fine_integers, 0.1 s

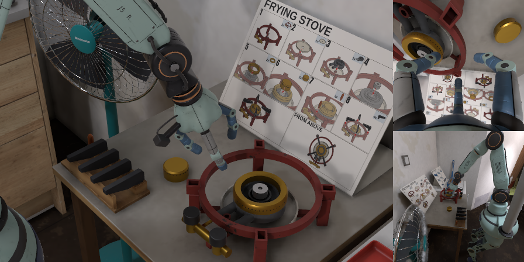R 446 -41 133, 37 -4 -93, 24 97 6, 70, tips 0 -46 147, 36 21 146, -36 21 147. Base. Camera 4 -892 909, 34 72 -61, 90 -43 -1
44595,-4104,13294,3470,27355,158,7018,0,-4629,14660,3593,2058,14640,-3605,2073,14679,0,0,0

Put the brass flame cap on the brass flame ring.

42718,209,12352,3554,28429,515,6671,0,-4198,14682,3590,2086,14676,-3575,2066,14715,0,2,0
